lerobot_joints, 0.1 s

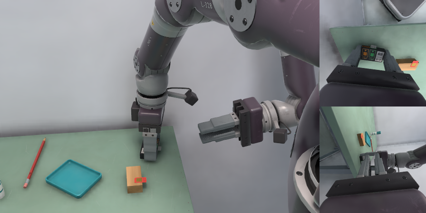R joints 25 58 73 72 -67 -89 68, 363 -106 95, 71 68 -18, 12 13 98, 16. L joints -33 83 5 54 -1 38 61, 490 -85 16, 0 1 -100, -46 89 1, 64. Torso joints 842. Camera 87 482 572, 47 -70 -54, -83 -56 0
{"right_j1.pos": 25.4, "right_j2.pos": 58.2, "right_j3.pos": 73.0, "right_j4.pos": 71.7, "right_j5.pos": -67.1, "right_j6.pos": -88.5, "right_j7.pos": 67.8, "right_grip.pos": 17, "left_j1.pos": -32.8, "left_j2.pos": 83.1, "left_j3.pos": 5.2, "left_j4.pos": 54.4, "left_j5.pos": -1.1, "left_j6.pos": 37.6, "left_j7.pos": 61.2, "left_grip.pos": 68, "t1.pos": 842.2}

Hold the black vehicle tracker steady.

{"right_j1.pos": 25.4, "right_j2.pos": 58.2, "right_j3.pos": 73.0, "right_j4.pos": 71.7, "right_j5.pos": -67.1, "right_j6.pos": -88.5, "right_j7.pos": 67.8, "right_grip.pos": 17, "left_j1.pos": -32.7, "left_j2.pos": 82.7, "left_j3.pos": 5.4, "left_j4.pos": 54.8, "left_j5.pos": -0.9, "left_j6.pos": 36.9, "left_j7.pos": 60.9, "left_grip.pos": 62, "t1.pos": 842.2}
